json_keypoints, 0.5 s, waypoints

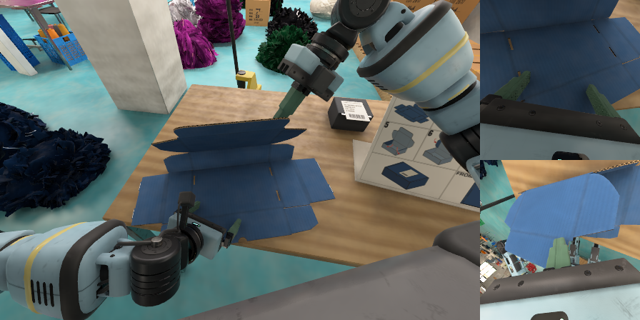R 498 -173 232, -16 55 -82, -10 -84 -54, 0. L 413 -2 18, 60 -45 -66, -60 -80 0, 110. Base. Head -13 50. Camera 205 -18 474, 63 -15 -76, -23 -97 0
{"right": {"points": [516.5, -238.3, 330.5, 498.5, -164.1, 237.3, 496.5, -180.9, 226.6]}, "left": {"points": [341.1, 52.0, 96.7, 374.1, -54.3, 17.8, 452.5, 49.4, 18.0]}, "base": [0.0, 0.0, 0.000], "head": [-0.228, 0.872]}

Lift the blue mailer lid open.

{"right": {"points": [430.7, -204.8, 265.2, 391.1, -147.3, 167.1, 388.8, -165.9, 159.2]}, "left": {"points": [343.5, 51.8, 85.6, 374.7, -52.5, 3.2, 452.5, 51.7, 3.5]}, "base": [-0.1, 0.0, 0.000], "head": [-0.231, 0.872]}
